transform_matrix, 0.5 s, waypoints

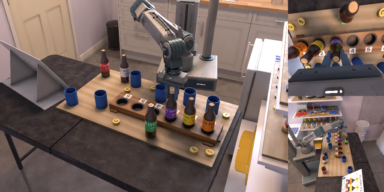R 584 11 166, 0 0 -100, -29 -96 0, 28. Base. Camera 1541 107 851, -79 -18 -58, -22 98 -1
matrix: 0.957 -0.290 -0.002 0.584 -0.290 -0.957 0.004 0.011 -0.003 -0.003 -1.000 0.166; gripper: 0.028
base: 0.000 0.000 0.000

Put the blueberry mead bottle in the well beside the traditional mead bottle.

matrix: 0.957 -0.289 0.001 0.583 -0.289 -0.957 0.004 0.010 0.000 -0.004 -1.000 0.161; gripper: 0.000
